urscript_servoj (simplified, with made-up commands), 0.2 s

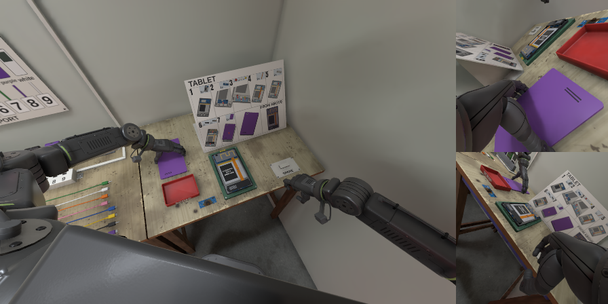R joints 25 59 -57 121 48 -44 6, 403 -147 63, 3 4 -100, 63 78 5, 16, tips 14 19 90, 14 60 92, 6 36 63, -9 33 55, -18 33 50. L joints 41 64 -70 77 116 -41 -70, 476 350 5, -1 -2 -100, -54 84 -1, 81, tips 13 19 99, 18 -99 98, 3 -101 99, -11 -98 97, -24 -92 83. Torso joints 781. Base. Head 13 54. Camera 123 16 641, 57 13 -81, 22 -97 0
right: servoj([0.4399, 1.0226, -0.9902, 2.1169, 0.8310, -0.7708, 0.1040])
right: rq_move(204)
right: set_thumb([0.014, 0.019, 0.090])
right: set_index([0.014, 0.060, 0.092])
right: set_middle([0.006, 0.036, 0.063])
right: set_ring([-0.009, 0.033, 0.055])
right: set_little([-0.018, 0.033, 0.050])
left: servoj([0.7145, 1.1112, -1.2207, 1.3445, 2.0167, -0.7147, -1.2202])
left: rq_move(0)
left: set_thumb([0.013, 0.019, 0.099])
left: set_index([0.018, -0.099, 0.098])
left: set_middle([0.003, -0.101, 0.099])
left: set_ring([-0.011, -0.098, 0.097])
left: set_little([-0.024, -0.092, 0.083])
set_torso([0.781])
set_base([0.000, 0.000, 0.0000])
set_head([0.2248, 0.9498])

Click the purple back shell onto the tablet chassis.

right: servoj([0.4433, 1.0230, -0.9919, 2.1153, 0.8390, -0.7734, 0.0990])
right: rq_move(203)
right: set_index([0.013, 0.059, 0.092])
right: set_middle([0.006, 0.036, 0.062])
right: set_little([-0.018, 0.032, 0.049])
left: servoj([0.7164, 1.1067, -1.2250, 1.3373, 2.0105, -0.7180, -1.2161])
left: set_thumb([0.013, 0.012, 0.101])
left: set_index([0.018, -0.096, 0.100])
left: set_middle([0.003, -0.096, 0.101])
left: set_ring([-0.011, -0.096, 0.098])
